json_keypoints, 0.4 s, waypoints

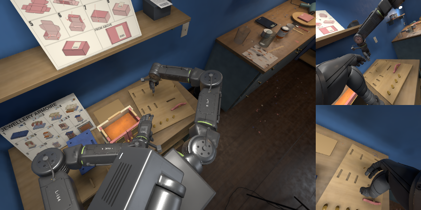R 532 -403 262, -30 17 -94, 81 -47 -34, 32, tips 12 17 104, 20 61 105, 5 61 105, -8 34 55, -18 32 50. L 303 -201 351, 9 -44 -89, -73 58 -36, 81, tips 13 20 98, 17 -99 98, 3 -100 99, -11 -100 96, -24 -97 79. Base. Camera 70 6 1069, 37 -37 -85, -67 -74 4
{"right": {"points": [568.1, -424.3, 374.4, 511.3, -391.2, 270.7, 553.4, -415.8, 252.8], "thumb": [12.2, 16.8, 104.3], "index": [20.0, 61.3, 104.9], "middle": [4.7, 61.4, 105.1], "ring": [-8.0, 33.9, 54.9], "little": [-18.2, 32.4, 49.6]}, "left": {"points": [292.5, -147.7, 457.7, 266.5, -171.7, 332.5, 339.6, -230.4, 368.9], "thumb": [12.6, 20.3, 97.9], "index": [17.5, -98.9, 98.2], "middle": [3.3, -99.9, 99.4], "ring": [-10.8, -100.4, 96.3], "little": [-23.8, -97.2, 78.6]}, "base": [0.0, 0.0, 0.000]}

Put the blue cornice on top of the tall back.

{"right": {"points": [567.3, -423.9, 375.0, 510.5, -390.7, 271.2, 553.0, -415.5, 253.3], "thumb": [12.3, 16.8, 104.4], "index": [19.5, 61.8, 104.9], "middle": [4.7, 61.9, 105.1], "ring": [-8.1, 33.9, 55.1], "little": [-17.9, 32.7, 49.3]}, "left": {"points": [291.7, -147.3, 458.0, 265.7, -171.3, 332.7, 338.8, -230.0, 369.2], "thumb": [12.6, 20.5, 97.8], "index": [17.4, -99.4, 98.1], "middle": [2.9, -100.0, 99.6], "ring": [-10.9, -100.0, 96.7], "little": [-23.7, -97.3, 78.5]}, "base": [-1.6, 33.6, 0.250]}
